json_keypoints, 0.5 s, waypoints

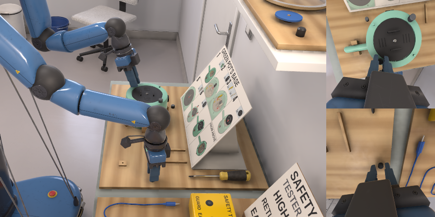R 636 -219 43, 0 0 -100, 35 -94 0, 24. L 502 144 145, 35 -6 -94, -16 -99 0, 15. Base. Camera 710 -992 870, -6 81 -59, 99 13 7
{"right": {"points": [635.3, -218.8, 163.4, 628.0, -198.0, 43.4, 643.6, -239.6, 43.4]}, "left": {"points": [460.6, 150.2, 257.8, 499.3, 126.4, 145.3, 505.0, 160.6, 145.4]}, "base": [0.0, 0.0, 0.000]}

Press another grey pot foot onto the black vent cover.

{"right": {"points": [634.0, -218.8, 147.9, 627.0, -197.9, 27.9, 642.6, -239.5, 28.0]}, "left": {"points": [459.8, 150.3, 259.2, 499.8, 133.6, 146.9, 503.1, 153.3, 146.9]}, "base": [0.2, 0.0, 0.000]}
